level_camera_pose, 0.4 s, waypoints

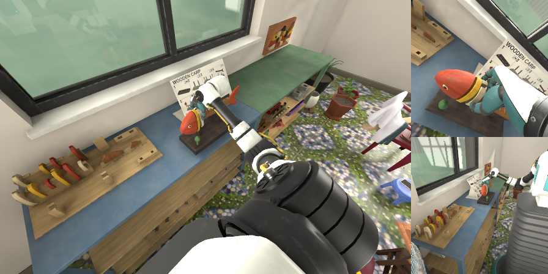R -38 544 619, -2 100 -3, -68 1 73, 34, tips 15 12 124, 15 77 125, 6 45 63, -10 43 56, -22 42 51. Base. Head -43 49. Camera 740, 0 76 65, 100 0 0
R490636405498600497432501573034t500500500i500500500m500500500r500500500l500500500 B500500500 E500500

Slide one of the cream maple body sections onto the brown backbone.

R490637404495600495432500573019t500513499i500488499r500499500
